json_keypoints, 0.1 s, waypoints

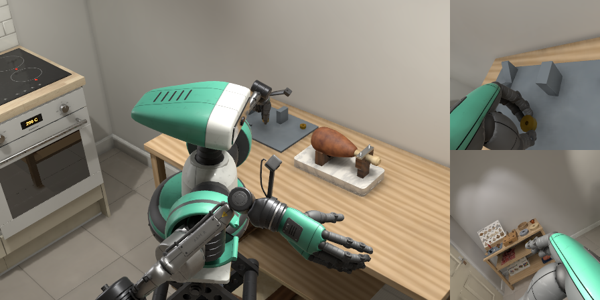R 346 -399 535, 88 28 -37, 33 -94 8, 96, tips 15 -12 123, 21 106 124, 4 106 125, -13 107 122, -28 104 102. L 149 811 64, 0 1 -100, 5 -100 -1, 19, tips 15 -30 124, 24 -64 125, 6 -64 125, -10 -41 57, -22 -40 52. Base. Camera 213 -1267 1325, -10 82 -56, 100 7 -6
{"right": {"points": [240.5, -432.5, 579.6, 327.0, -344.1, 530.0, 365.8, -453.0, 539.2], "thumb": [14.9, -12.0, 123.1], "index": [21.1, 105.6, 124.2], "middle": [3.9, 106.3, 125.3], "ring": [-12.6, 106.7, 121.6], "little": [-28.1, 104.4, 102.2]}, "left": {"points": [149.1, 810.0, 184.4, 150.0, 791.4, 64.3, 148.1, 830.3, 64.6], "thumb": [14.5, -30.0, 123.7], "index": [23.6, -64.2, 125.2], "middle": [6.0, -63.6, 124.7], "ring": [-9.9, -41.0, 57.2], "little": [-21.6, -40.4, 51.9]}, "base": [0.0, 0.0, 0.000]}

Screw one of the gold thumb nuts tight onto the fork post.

{"right": {"points": [241.1, -433.1, 579.1, 327.6, -344.6, 529.6, 366.5, -453.6, 538.7]}, "left": {"points": [197.0, 766.8, 228.3, 198.0, 757.1, 108.1, 196.6, 780.6, 108.5], "thumb": [16.5, -46.5, 118.7], "index": [22.5, -55.9, 122.9], "middle": [6.0, -57.0, 122.3], "ring": [-9.8, -42.8, 55.7], "little": [-21.5, -41.0, 51.3]}, "base": [-0.1, 0.0, 0.000]}
